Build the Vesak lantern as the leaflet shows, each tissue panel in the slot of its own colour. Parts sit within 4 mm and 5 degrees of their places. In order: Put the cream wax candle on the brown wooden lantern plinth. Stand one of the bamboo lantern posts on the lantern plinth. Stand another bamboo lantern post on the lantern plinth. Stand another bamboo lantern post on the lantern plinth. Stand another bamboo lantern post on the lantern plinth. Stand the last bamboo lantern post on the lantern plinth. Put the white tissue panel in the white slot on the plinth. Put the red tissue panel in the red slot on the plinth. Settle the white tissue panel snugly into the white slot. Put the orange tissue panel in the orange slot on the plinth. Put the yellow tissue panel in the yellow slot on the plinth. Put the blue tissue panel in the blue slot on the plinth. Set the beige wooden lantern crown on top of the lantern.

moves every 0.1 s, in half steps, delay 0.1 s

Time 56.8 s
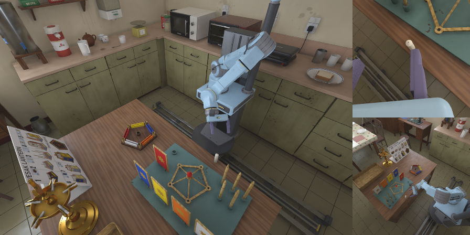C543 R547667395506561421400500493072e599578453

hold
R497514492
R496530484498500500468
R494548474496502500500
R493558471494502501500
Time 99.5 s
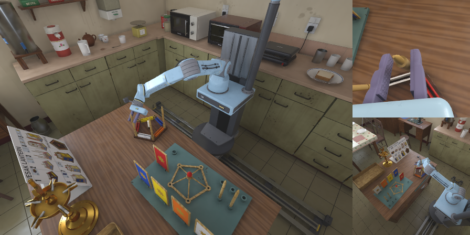C543 R428673429463550422410500543027e516606454

hold
R498498500
R496496504
R497490510
R502484518e502490504
R509476529
R516468539
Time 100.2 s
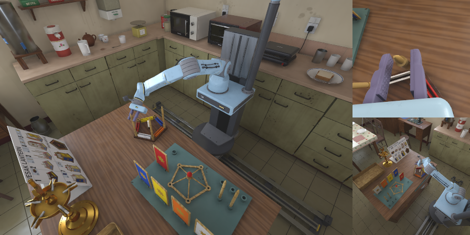C543 R428671431463550422410500543027e516605455

R523450530500498500505
R537432507500492500500
R554436475500486500500e544446502
R567456447500482500500e553460489
R576476428500482498500e555472483
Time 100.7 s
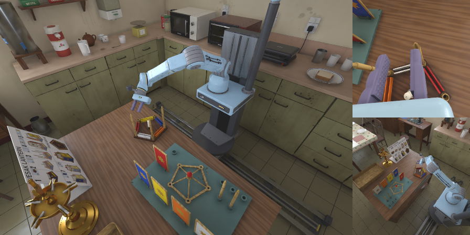C543 R437657434467550420408500538032e523591458

R577486424500482498500e554478481
R577492426500482500500e552484481
R577496426500482500500e552488481
R577496424500482500500e552490481
R577498424500482500500e550492481
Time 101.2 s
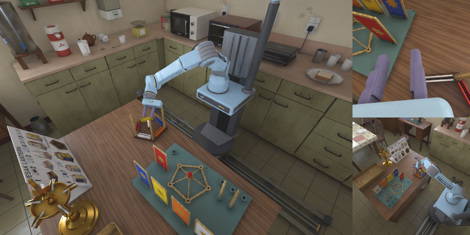C543 R458653414482550416402501522032e537586453

R577500426500482500500e549496483
R578500428500484500500e547498483
R577502426500484500500e547500483
R577504426500482500500e543504484
R577506426500482500500e543508484
